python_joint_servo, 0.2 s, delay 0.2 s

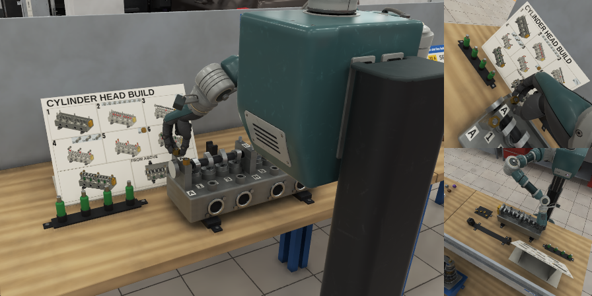R joints 95 25 -119 111 -139 53 -93, 506 47 173, 0 1 -100, 92 40 1, 13, tips 12 33 125, 24 63 126, 7 60 126, -10 40 66, -21 39 60. Torso joints 847. Base. Camera -426 442 640, 79 -45 -42, -48 -88 3
arm.servo_j([1.650, 0.432, -2.071, 1.940, -2.421, 0.926, -1.630])
arm.gripper.move(0.013)
arm.move_thumb(0.012, 0.033, 0.125)
arm.move_index(0.024, 0.063, 0.126)
arm.move_middle(0.007, 0.060, 0.126)
arm.move_ring(-0.010, 0.040, 0.066)
arm.move_little(-0.021, 0.039, 0.060)
torso.move(0.847)
base.move(0.000, 0.000, 0.000)

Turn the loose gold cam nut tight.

arm.servo_j([1.527, 0.208, -1.923, 1.803, -2.257, 1.580, -0.955])
arm.gripper.move(0.000)
arm.move_thumb(0.017, 0.054, 0.117)
arm.move_index(0.022, 0.050, 0.121)
arm.move_middle(0.005, 0.049, 0.121)
arm.move_ring(-0.010, 0.040, 0.061)
arm.move_little(-0.020, 0.040, 0.055)
base.move(0.000, 0.000, -0.001)
